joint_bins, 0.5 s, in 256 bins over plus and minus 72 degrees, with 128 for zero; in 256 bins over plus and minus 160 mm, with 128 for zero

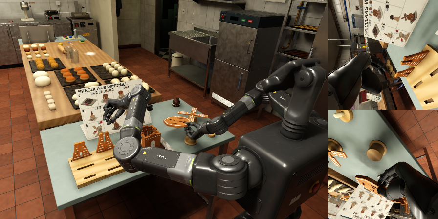R joints 97 24 -117 114 26 -66 -72, 536 -41 144, 98 17 0, -1 6 -100, 5, tips 15 34 125, 24 55 125, 6 54 125, -10 41 57, -22 40 52. L joints 78 35 -60 77 20 -92 12, 638 363 236, 0 68 -73, -100 -1 -1, 23, tips 15 -28 124, 23 -66 126, 7 -66 126, -10 -40 66, -21 -39 59. Torso joints 334. Base. Camera -276 630 812, 74 -47 -48, -52 -85 4

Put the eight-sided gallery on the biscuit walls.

130 135 125 118 116 172 110 0 128 128 128 128 128 128 128 128 128 128 129 127 128 128 128 128 128 128 128 128 128 128 60 128 128 128 128 128 128 128 128 128 128 128 128 128 128 128 128 128 128 128
